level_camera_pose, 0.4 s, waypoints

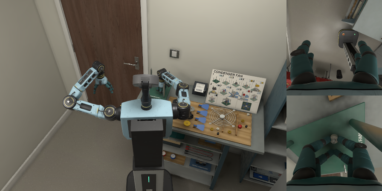R 116 1424 1564, -1 100 4, -61 3 -79, 12, tips 19 -14 130, 19 14 130, -19 4 127, -19 -6 127. L -340 1143 1280, 0 100 0, 100 0 1, 112, tips 19 66 131, 19 -66 131, -19 -66 131, -19 66 131. Base. Camera 1457, -2 69 73, 100 4 0
R529856641499600504439503421012t500500500i500500500m500500500r500500500 L415786570500600500600500501112t500500500i500500500m500500500r500500500 B500500500

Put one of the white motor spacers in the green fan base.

R529858641499600505439503421016t500497500i500503500m500503500r500497500
